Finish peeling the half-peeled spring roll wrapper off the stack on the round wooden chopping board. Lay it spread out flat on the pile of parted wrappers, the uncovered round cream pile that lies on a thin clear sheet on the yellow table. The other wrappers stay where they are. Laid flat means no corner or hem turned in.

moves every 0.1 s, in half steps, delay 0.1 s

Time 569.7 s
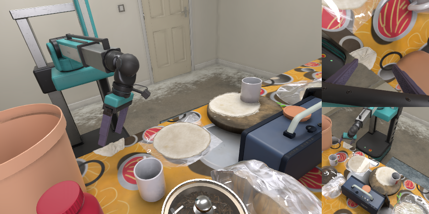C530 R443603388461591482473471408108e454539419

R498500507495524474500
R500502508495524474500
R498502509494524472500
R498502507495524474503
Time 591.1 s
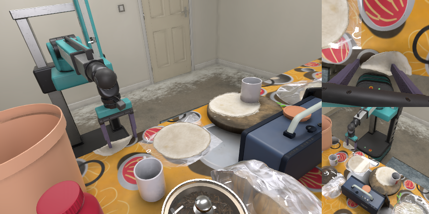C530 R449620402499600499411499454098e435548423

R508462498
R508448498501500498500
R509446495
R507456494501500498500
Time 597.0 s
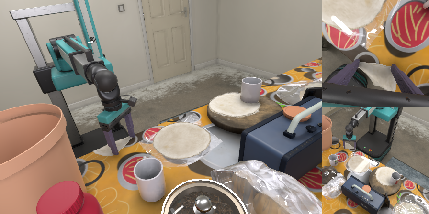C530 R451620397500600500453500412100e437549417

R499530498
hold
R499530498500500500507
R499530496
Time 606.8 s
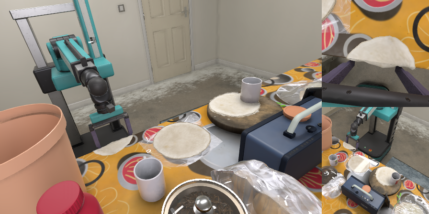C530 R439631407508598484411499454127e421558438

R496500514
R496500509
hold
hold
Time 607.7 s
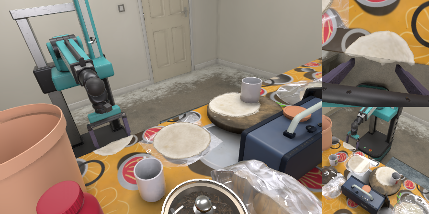C530 R436632408509598483411500453128e416559441

R461508488
R465506487501500502460
R483504484501500502474
R501502481
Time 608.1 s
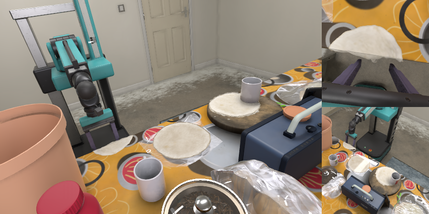C530 R428633405509598483412500453088e410560439

R508500483
R507500490
R505500495
R501500498
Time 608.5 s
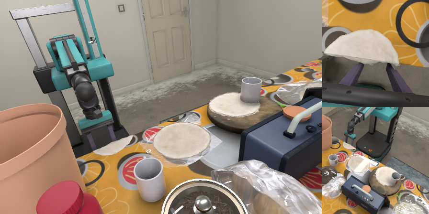C530 R429634402509598483412500453070e411560436

hold
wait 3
R501500498
R504500493
R505500488
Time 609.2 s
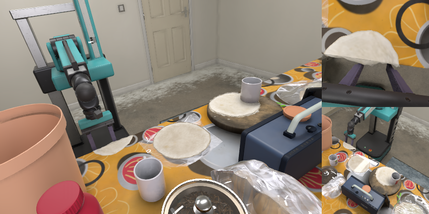C530 R429634402509598483412500453070e411560435

R505500488
R508500485499500498500
R510500483
hold
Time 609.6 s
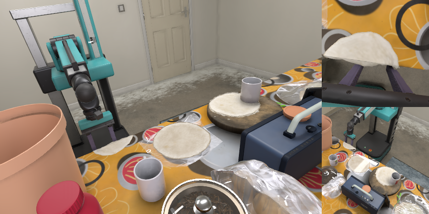C530 R429634401508598485411500454070e412560433

hold
R509500481495500497506
R507500479
R506500476493500496511
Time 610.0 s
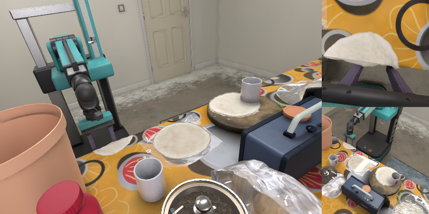C530 R429634401507599486411500454070e412560432

R503500474493500496500
R505500474493500496506
R503500472
R503500472493500496506
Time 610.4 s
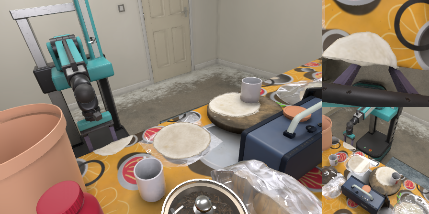C530 R428634401508599486411500453086e412560432

R502500470
R503500472491500498506
R502500470
R502500470491500496507
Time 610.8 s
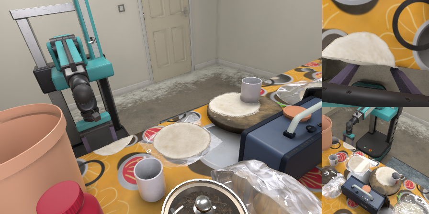C530 R427634400508599487411501453096e411560431

R500500469
R500500471491500496506
R500500469
R500500471491500496507
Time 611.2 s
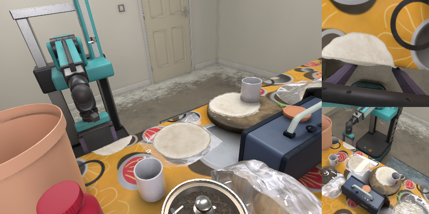C530 R426634400508599487411501453108e410560431

R500500469
R502500470
hold
R503500472
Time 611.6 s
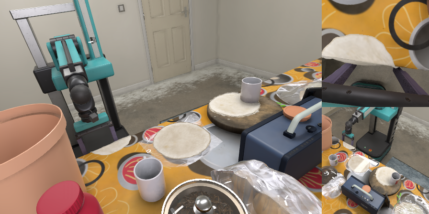C530 R426633399508599487412501453114e409560430

hold
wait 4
R500500479
R498502484
R495502491
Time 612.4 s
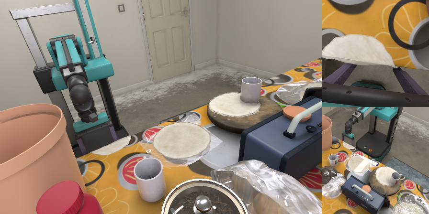C530 R425633399508599486412501453114e409560430

R493500498
R490500509
R489502520
R492500517
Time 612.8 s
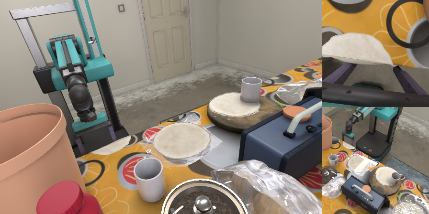C530 R424634399509598484411500453115e407560433

hold
hold
hold
R509502510500500500475
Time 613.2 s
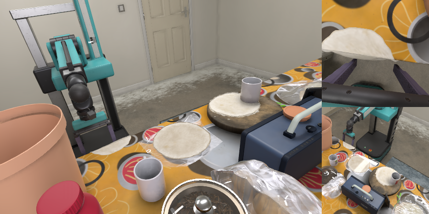C530 R423634402509598483412500453115e406560436

R519504522501500502460
R525504528502500501460
R525502522502500499460
R523500502
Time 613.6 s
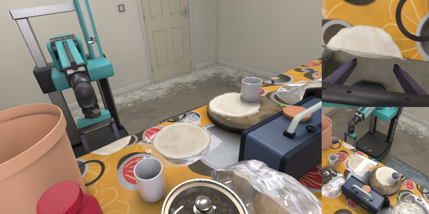C530 R427634406508598484411500454113e409561439

R519500480500500500460
R512500476500500500474
R506500486
R503500495
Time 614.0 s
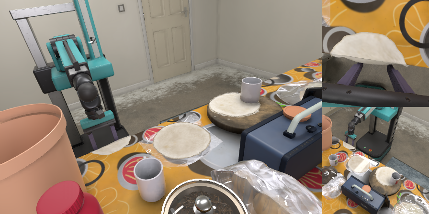C530 R430634403509598484411500453071e412561436

hold
hold
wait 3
R501500498
R504500493
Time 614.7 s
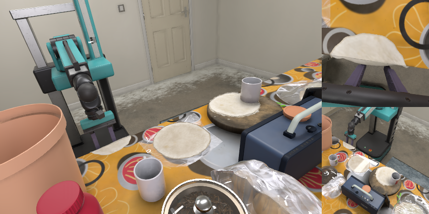C530 R430634403509598483412500453055e412561436

R506500490
R506500490
R507500488
R506500486
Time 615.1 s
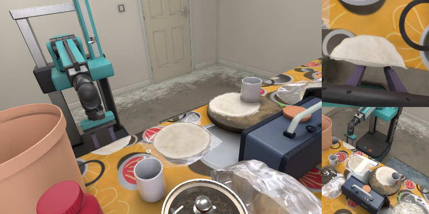C530 R431634402508598485411500454055e413561434

R508500485
hold
hold
R508502483495500497506
R510508483
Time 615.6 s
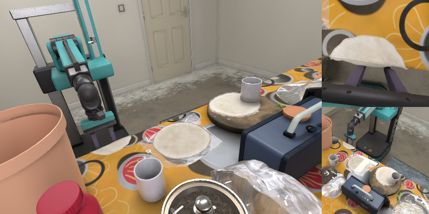C530 R431634402508599486411500454055e414561433

R512514482495500497512
R512516482
R511516480495500497517
R511518480
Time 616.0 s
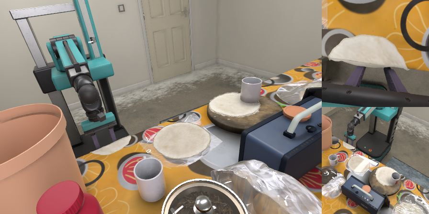C530 R431636402507599486411500454055e414562433

R511518480493500496523
R513516480493500496500
R511514480493500498507
R512516482
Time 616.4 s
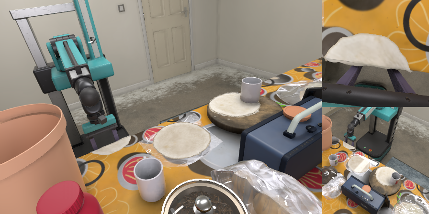C530 R431639402507599486412500453077e414565433

R512516482495500495507
R512516482
R512514482
R512510482495500497500
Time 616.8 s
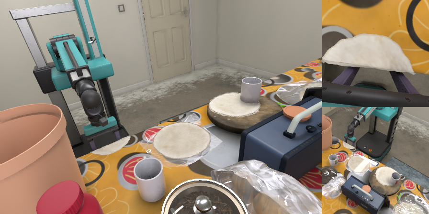C530 R431641402507599485411500454089e415567433

hold
hold
hold
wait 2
R501504498498500499500
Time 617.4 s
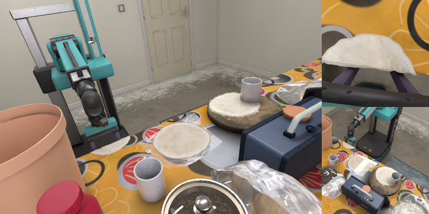C530 R432642402508599485412500453089e414567433

R503504495
R500504500498500499500
R496500507
R488502522
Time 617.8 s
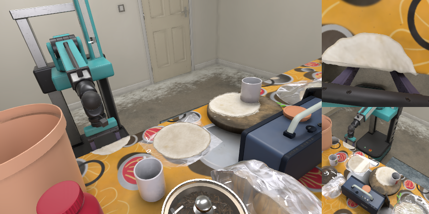C530 R431643402508598484411500453089e414568434

R484502532
R488500524
hold
hold
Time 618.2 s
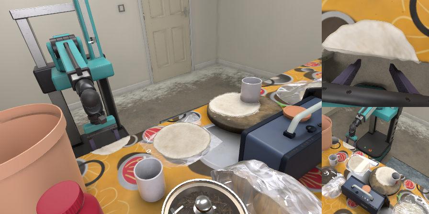C530 R429643407509598483412500453089e411568439

R500500500
hold
hold
hold
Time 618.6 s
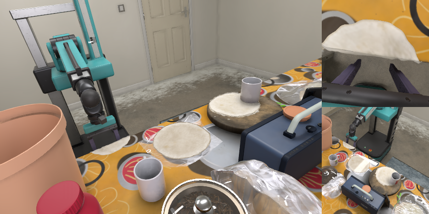C530 R429643407509598483412500453089e411568439

hold
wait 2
R504502505
R507502509
R508504512
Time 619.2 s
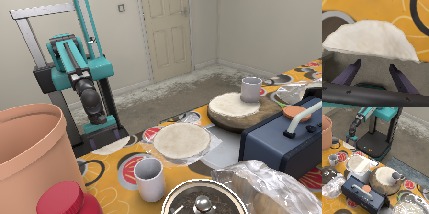C530 R429643407509598484412500453089e411568440

R510504512
R512506513
R512506513
R514508515
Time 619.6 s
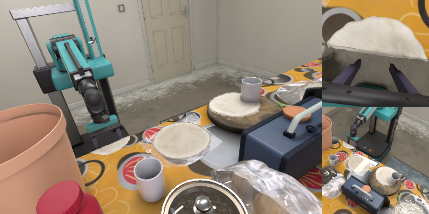C530 R431644410509598483412500453089e413569442

R514508515
R514508513498502501500
R513508511496504501500
R515508508492506500500
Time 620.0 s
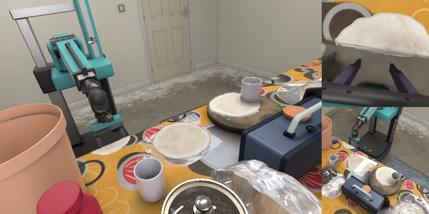C530 R434646412508598483411499454089e415570445

R515508508488510501500
R512506507484512502500
R514506506480514503497
R512506505478516504500
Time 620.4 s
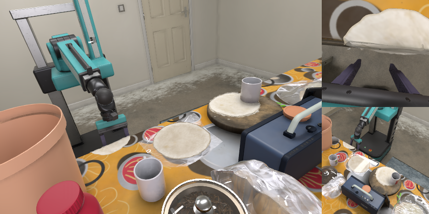C530 R437647414506597476409496459089e419572451

R512508505479518506500
R513508503478518504500
R514506504476520505497
R512506505474520505500
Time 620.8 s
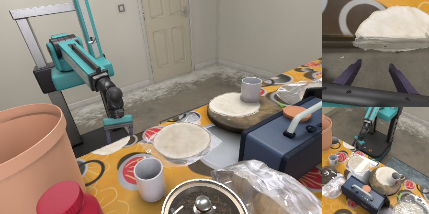C530 R440649415498591459405486473086e425576461

R511504503472522506500
R511506503472522506500
R511504503471522506496
R511504503471522506500
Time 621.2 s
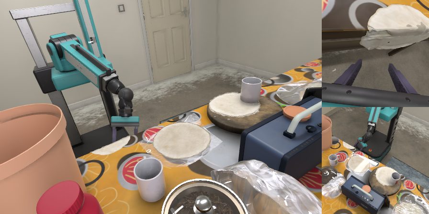C530 R442650416487582444403479492083e434583470

R511504503470524504500
R512504505470524504500
R512502505470524504496
R511502503471524506500
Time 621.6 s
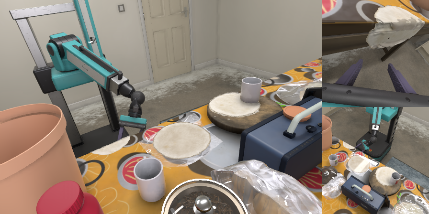C530 R444651417473567431404475513079e444592477

R511502503471524506500
R512502505471524506500
R510504506471524506497
R512504505471522506500
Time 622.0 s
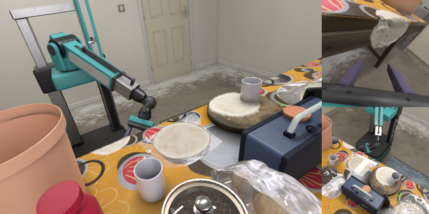C530 R447651418458550424409477535075e457604481

R512502505471522506500
R512502507472522506500
R514502506474522505500
R514502504474520505500
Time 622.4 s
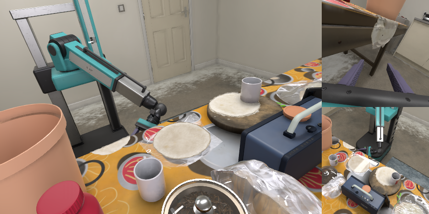C530 R449652419444532423417482553072e469616482

R514504504474520505497
R514504504476518505497
R516502504479518506500
R517502501481516505497
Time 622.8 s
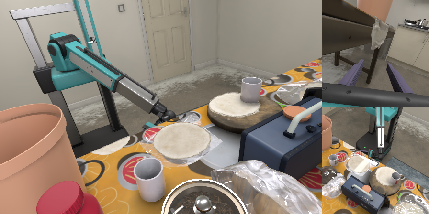C530 R452652420434518427425489566072e480627479

R516504500482514503500
R516502498484512502500
R513502496488510503500
R511502495492506502500
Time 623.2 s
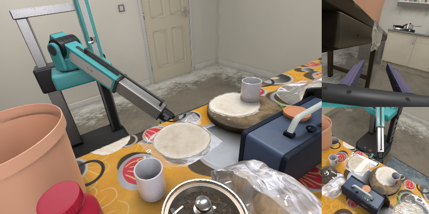C530 R456653420425505434434498575069e489636475

R509500493
hold
hold
hold
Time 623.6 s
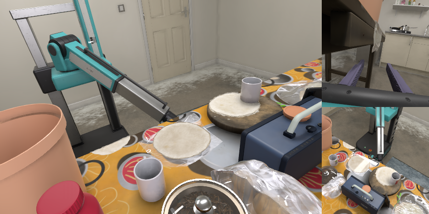C530 R457653419423502436436500577069e493638472

R490506486498500501497
R478512475499500502495
R473514470499500502500
R473512470497500503500
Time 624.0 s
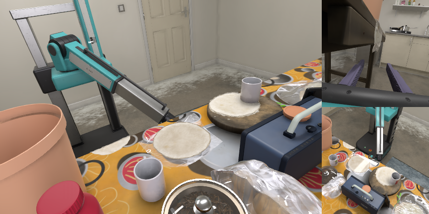C530 R455654416423501436436500577069e491639470

R473510470497500503493
R471508471497500503494
R471504471499500502500
R471500471499500502496
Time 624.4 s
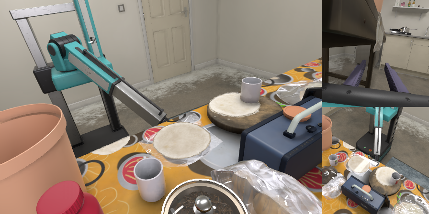C530 R449656410423498437437500577058e486643464

R466500468497500505500
R464500467497500505496
R464500467497500503500
R467498470497500503500
